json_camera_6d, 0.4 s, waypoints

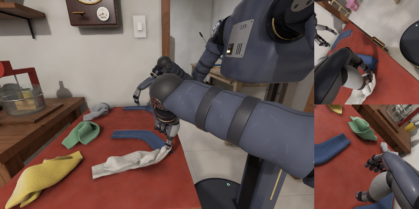R -59 -12 760, 2 94 35, -98 9 -18, 66, tips 15 6 124, 21 87 125, 4 87 125, -12 88 121, -27 88 110. L 36 122 447, -10 92 37, -19 34 -92, 0, tips 15 -38 124, 16 -54 125, 7 -45 62, -10 -43 56, -22 -42 51. Base. Camera 1161, -3 -94 -35
{"right": {"position": [-0.059, -0.012, 0.760], "rotation": [0.201, 0.342, -0.918, -0.979, 0.091, -0.181], "gripper": 0.066, "thumb": [0.015, 0.006, 0.124], "index": [0.021, 0.087, 0.125], "middle": [0.004, 0.087, 0.125], "ring": [-0.012, 0.088, 0.121], "little": [-0.027, 0.088, 0.110]}, "left": {"position": [0.036, 0.122, 0.447], "rotation": [0.977, 0.163, -0.140, -0.190, 0.345, -0.919], "gripper": 0.000, "thumb": [0.015, -0.038, 0.124], "index": [0.016, -0.054, 0.125], "middle": [0.007, -0.045, 0.062], "ring": [-0.010, -0.043, 0.056], "little": [-0.022, -0.042, 0.051]}, "base": [0.000, 0.000, 0.000]}

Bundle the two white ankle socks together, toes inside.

{"right": {"position": [-0.059, -0.012, 0.760], "rotation": [0.201, 0.342, -0.918, -0.979, 0.091, -0.181], "gripper": 0.066, "thumb": [0.015, 0.006, 0.124], "index": [0.021, 0.088, 0.125], "middle": [0.004, 0.087, 0.125], "ring": [-0.012, 0.088, 0.121], "little": [-0.028, 0.089, 0.109]}, "left": {"position": [-0.009, 0.117, 0.450], "rotation": [0.934, -0.214, -0.286, -0.202, 0.342, -0.918], "gripper": 0.000, "thumb": [0.017, -0.050, 0.119], "index": [0.018, -0.041, 0.120], "middle": [0.007, -0.044, 0.063], "ring": [-0.010, -0.043, 0.056], "little": [-0.022, -0.042, 0.051]}, "base": [0.000, 0.000, 0.000]}
